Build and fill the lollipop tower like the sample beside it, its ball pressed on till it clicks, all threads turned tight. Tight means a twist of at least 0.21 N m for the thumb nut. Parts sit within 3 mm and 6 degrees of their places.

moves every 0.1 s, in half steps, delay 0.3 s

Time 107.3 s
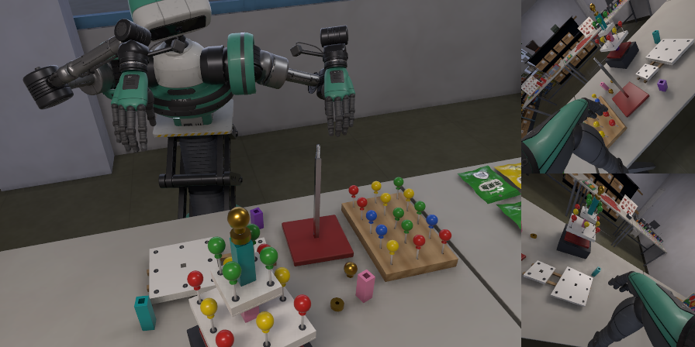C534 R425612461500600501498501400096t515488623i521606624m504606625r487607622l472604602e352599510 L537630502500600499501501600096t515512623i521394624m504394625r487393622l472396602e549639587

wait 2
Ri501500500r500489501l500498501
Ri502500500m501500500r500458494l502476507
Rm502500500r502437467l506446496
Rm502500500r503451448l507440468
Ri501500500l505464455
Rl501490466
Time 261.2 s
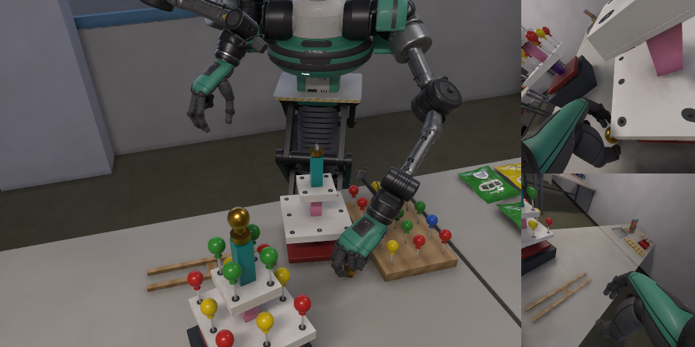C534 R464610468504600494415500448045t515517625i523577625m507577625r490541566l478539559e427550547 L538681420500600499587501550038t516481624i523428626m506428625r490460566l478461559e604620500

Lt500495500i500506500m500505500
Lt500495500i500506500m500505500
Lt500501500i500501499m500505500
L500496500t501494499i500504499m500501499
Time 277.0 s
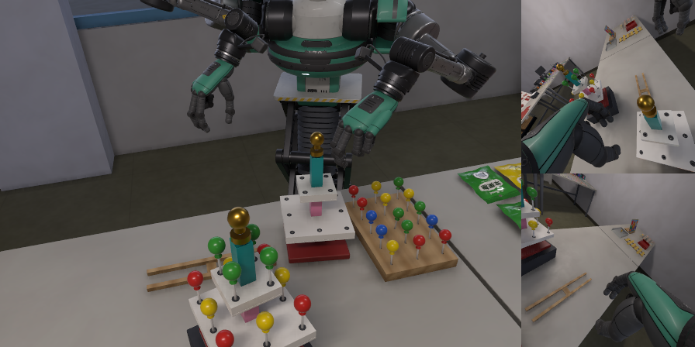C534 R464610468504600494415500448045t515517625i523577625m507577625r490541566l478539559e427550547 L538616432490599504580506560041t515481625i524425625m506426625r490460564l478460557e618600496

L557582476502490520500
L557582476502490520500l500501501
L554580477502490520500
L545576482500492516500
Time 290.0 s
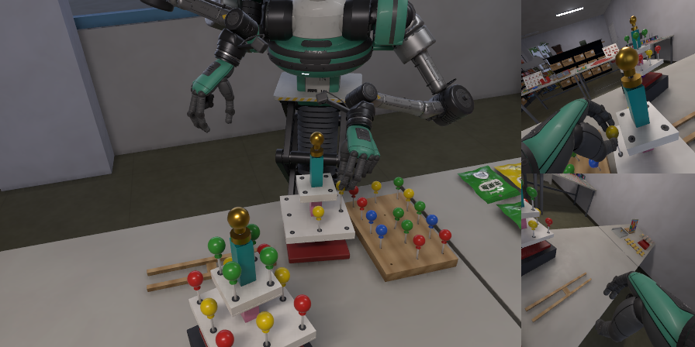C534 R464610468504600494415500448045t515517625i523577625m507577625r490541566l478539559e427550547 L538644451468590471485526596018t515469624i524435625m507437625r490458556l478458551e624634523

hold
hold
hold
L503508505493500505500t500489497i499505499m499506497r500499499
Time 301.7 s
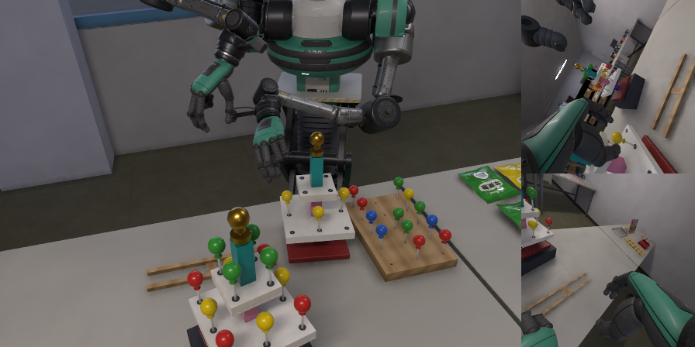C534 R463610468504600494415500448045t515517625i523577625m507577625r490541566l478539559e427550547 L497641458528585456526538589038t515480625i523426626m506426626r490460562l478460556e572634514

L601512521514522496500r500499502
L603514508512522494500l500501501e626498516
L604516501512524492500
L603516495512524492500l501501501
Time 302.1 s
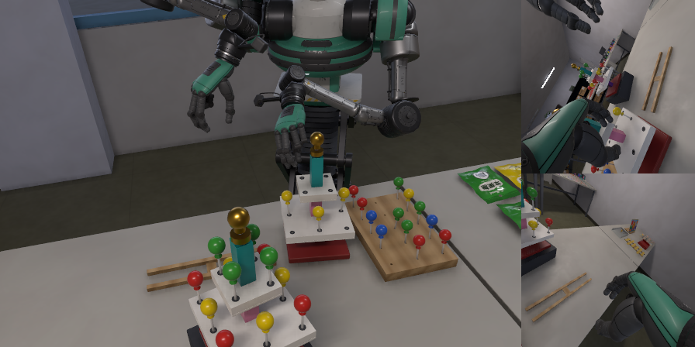C534 R464610468504600494415500448045t515517625i523577625m507577625r490541566l478539559e427550547 L510641472524588458538531587041t515481625i523426626m506426626r490460565l478460558e590640517

L601514491511522493500
L603514490511522493500
L603516490512522492500
L600516490510522490500
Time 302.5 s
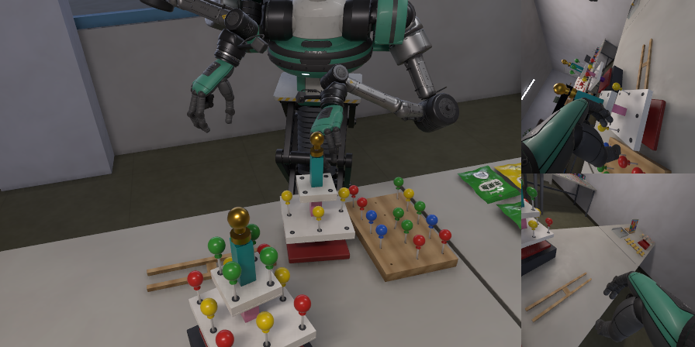C534 R464610468504600494415500448045t515517625i523577625m507577625r490541566l478539559e427550547 L535644474520590462557520580041t515481625i523426626m506426626r490460566l478461559e618637522

L600514490509522492500
L601516488509522492500
L600518490509522492500
L589524491507518491500
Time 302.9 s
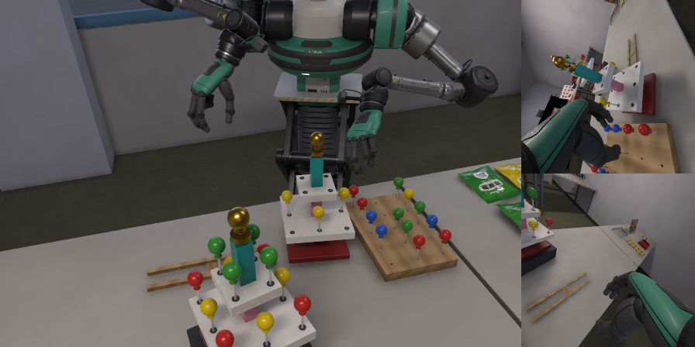C534 R464610468504600494415500448045t515517625i523577625m507577625r490541566l478539559e427550547 L557648472520592466571511570041t515481625i523426626m506426626r490459566l479461560e644621532

L572530493506516492500
L545538495504510495500
L521538496
L507524498
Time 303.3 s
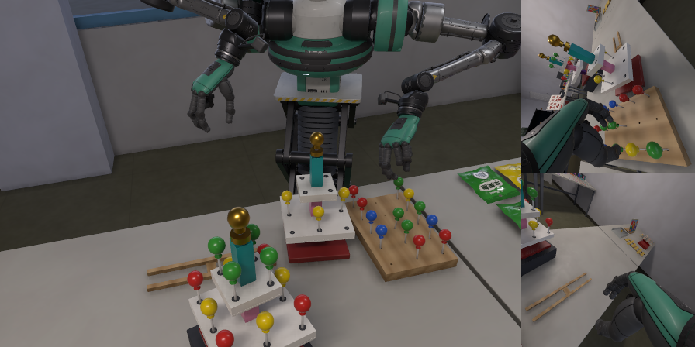C534 R464610468504600494415500448045t515517625i523577625m507577625r490541566l478539559e427550547 L576651470520592468581503559041t515481625i523426626m506426626r490459566l479461560e660588540

hold
L499500502
hold
hold
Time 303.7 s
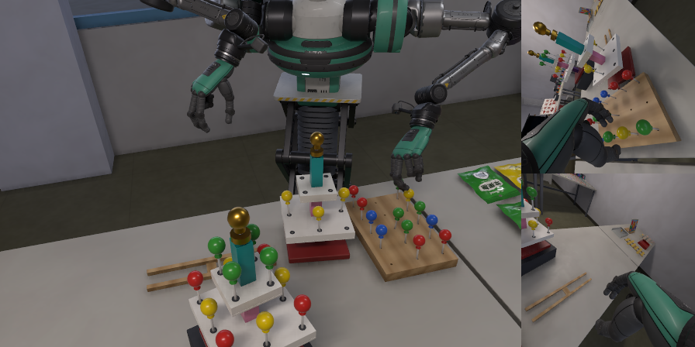C534 R464610468504600494415500448045t515517625i523577625m507577625r490541566l478539559e427550547 L584659469521593469584499554041t515481625i523426626m506426626r490459566l479461560e660583540

hold
hold
L498498499
hold
hold
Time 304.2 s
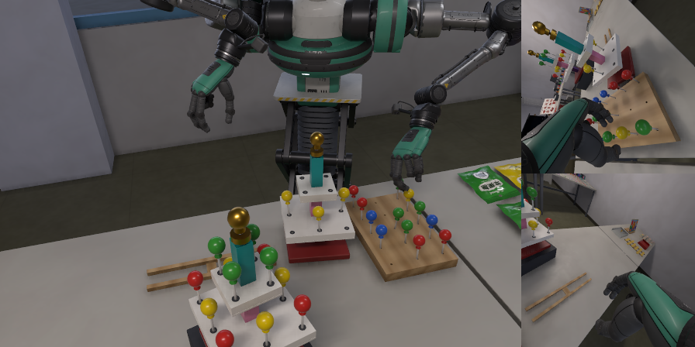C534 R464610468504600494415500448045t515517625i523577625m507577625r490541566l478539559e427550547 L584659469521593469584499554041t515481625i523426626m506426626r490459566l479461560e660583540

hold
L503518500t500494500i500506500m500505500
L503534500
L503536500499500502500t500495500i500506500m500505500
L500528500t500495500i500506500m500506500
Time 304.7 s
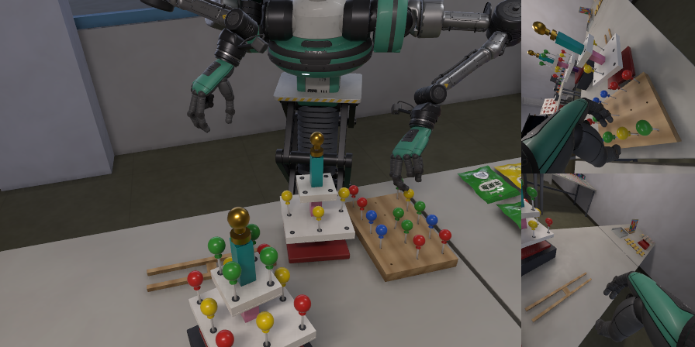C534 R464610468504600494415500448045t515517625i523577625m507577625r490541566l478539559e427550547 L584659469521593469584499554041t515481625i523426626m506426626r490459566l479461560e660583540

L500516500t500495500i500506500m500505500
L500504500t500495500i500506500m500506500
Lt499500500i500501500m500506500
Lm500506500
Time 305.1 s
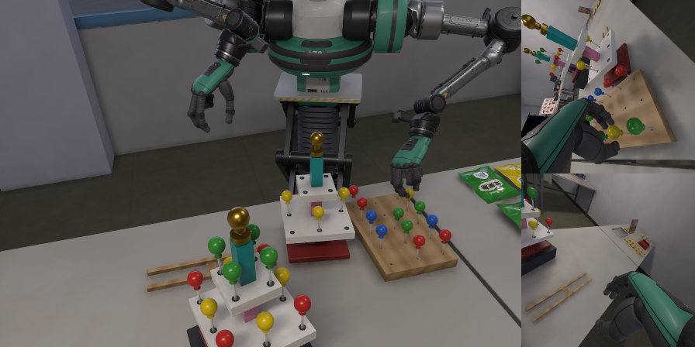C534 R464610468504600494415500448045t515517625i523577625m507577625r490541566l478539559e427550547 L584666469520593468584500554027t515475625i524433626m506432626r490459566l479461560e660589541

Lt500494498i500504499m500501499r500500499
Lt501486497i499506498m500502498r500500497l500500498
Lt501488497
L500496500t501489497m500504498r500500497l501500497
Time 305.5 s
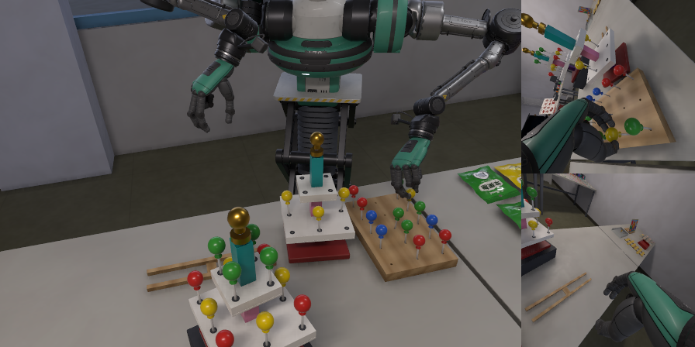C534 R464610468504600494415500448045t515517625i523577625m507577625r490541566l478539559e427550547 L584667469521593468584500554022t515474625i524436626m506438626r490459566l479461560e660589541

L500478500t501489497i499506498m500505498r500500497
L499456502i499507498l501499497
L496434502r500500497
L488422503500504500500t502488497l500500498
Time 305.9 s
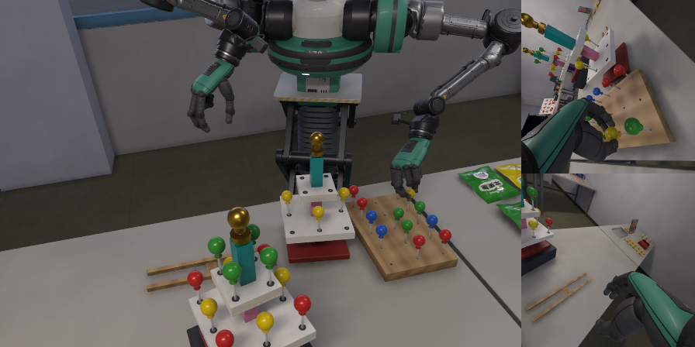C534 R464610468504600494415500448045t515517625i523577625m507577625r490541566l478539559e427550547 L584667469521593468584500554019t515471624i524437625m506437625r490460563l479461557e660589541

L459432500502514501500r499500497l500500498
L426450497502522501500l500500498e491606485
L407466495502528501500t502487496i499507498m500506497r500499498l500499498e469658468
L400474494502532501500i499508498r500499498
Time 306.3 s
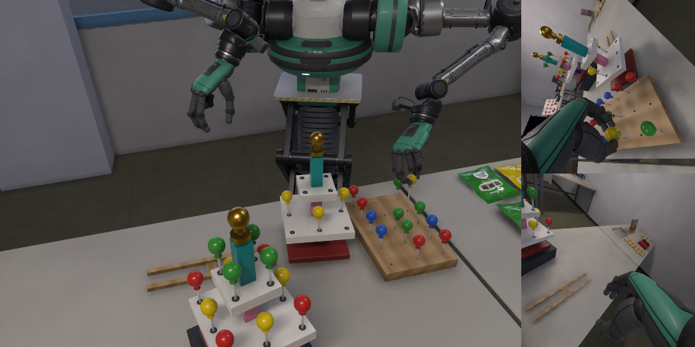C534 R464610468504600494415500448045t515517625i523577625m507577625r490541566l478539559e427550547 L583654469520592468585500553019t515471624i524437625m506437625r491460560l479460554e660578541

L396478496502534501500t502486497l500499499
L394476498500534500500t501485496r500499499
L394476498502534501500l500499499
L396476496502532501500t502485496r500498499
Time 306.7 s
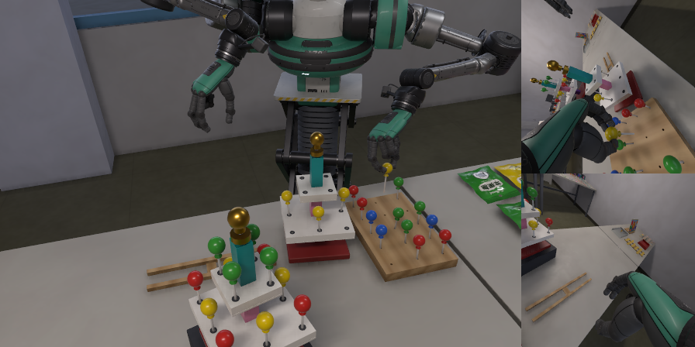C534 R464610468504600494415500448045t515517625i523577625m507577625r490541566l478539559e427550547 L565645468513593466593500536019t515471624i524438625m506438625r490459557l479460552e654605534

L398478496502532501500
L401480496502532501500
L416496497502526501500
L436514497500520503500
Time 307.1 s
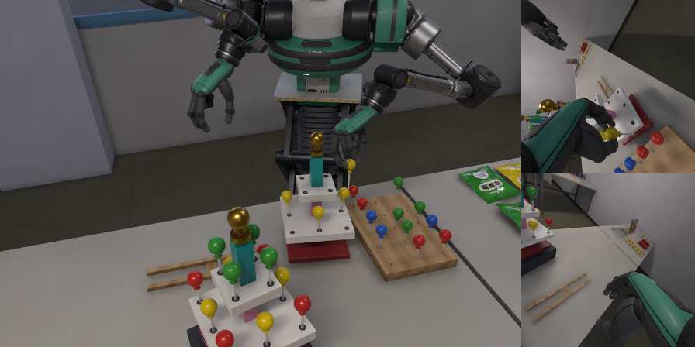C534 R464610468504600494415500448045t515517625i523577625m507577625r490541566l478539559e427550547 L541640467504593465599500511018t515471624i524438625m506438625r490458556l478458551e635620519

L466528498500512503500
L490532500
L500520500
hold
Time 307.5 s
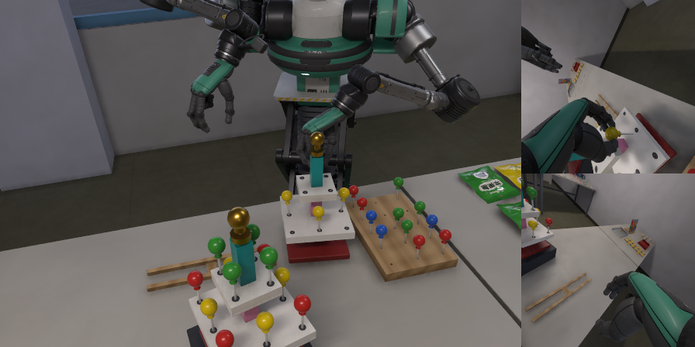C534 R463610468504600494415500448045t515517625i523577625m507577625r490541566l478539559e427550547 L522639466497594466600500491018t515471624i524438626m506438625r490457556l478458551e619624509

L502500501
hold
hold
L500502500
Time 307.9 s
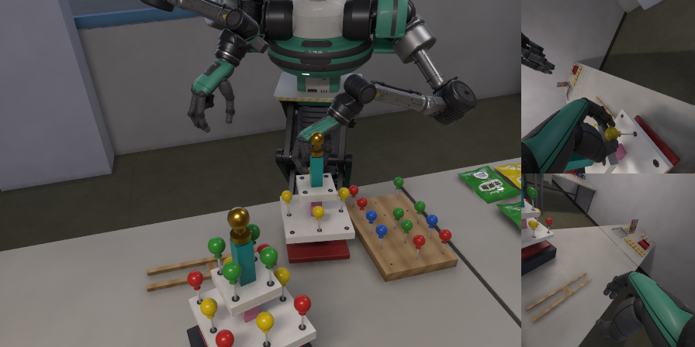C534 R464610468504600494415500448045t515517625i523577625m507577625r490541566l478539559e427550547 L521644466495594466599501489018t515471624i524438626m506438625r490457556l478458551e618625510

L500504500
L499510502
L500512503
L502508501
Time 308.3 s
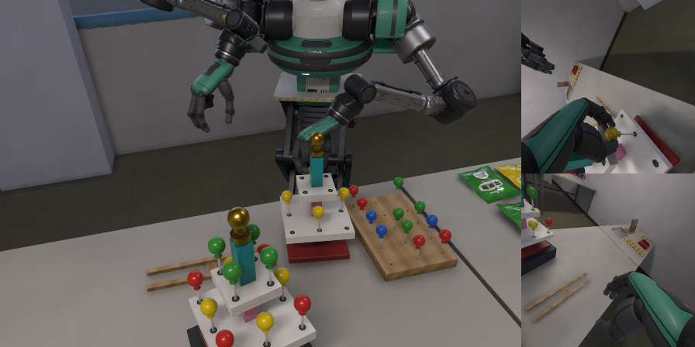C534 R464610468504600494415500448045t515517625i523577625m507577625r490541566l478539559e427550547 L521644466495594466599501489018t515471624i524438626m506438625r490457556l478458551e619625510

hold
L500500500
hold
hold
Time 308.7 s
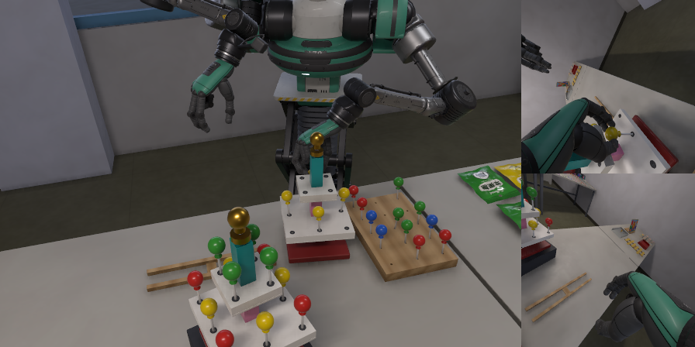C534 R464610468504600494415500448045t515517625i523577625m507577625r490541566l478539559e427550547 L521646467495594466599501489018t515471624i524438626m506438625r490457556l478458551e619626511

L497506498501500496500t502488497i499507498m499504499
L495512496505500491500t502490497i499506498m500503499
L497512500505500494500t502491498
L502510504m500503499
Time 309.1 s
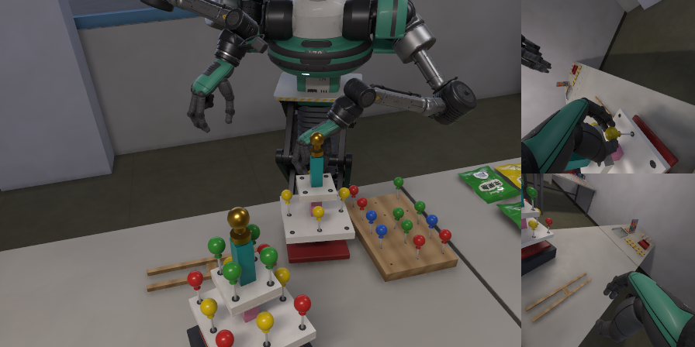C534 R464610468504600494415500448045t515517625i523577625m507577625r490541566l478539559e427550547 L521646466495594466599501489018t515471624i524438626m506438625r490457556l478458551e619626511

L505506504t501492498l500500501
Li499505499m500502500r499500501
Lt501492498
L500500500r500501501l501501501
